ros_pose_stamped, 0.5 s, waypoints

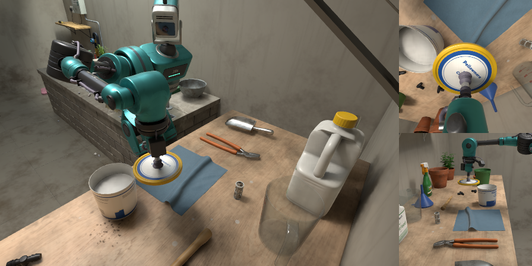R 487 -410 158, 8 0 -100, 46 89 3, 0. Camera 805 -649 505, -53 65 -54, 75 66 4
pose: {position: {x: 0.4870, y: -0.4105, z: 0.1584}, orientation: {x: 0.238, y: 0.971, z: 0.008, w: 0.037}}
gripper: {position: 0.0000}

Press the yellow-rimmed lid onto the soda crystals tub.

pose: {position: {x: 0.4012, y: -0.4767, z: 0.1676}, orientation: {x: 0.238, y: 0.971, z: 0.004, w: 0.028}}
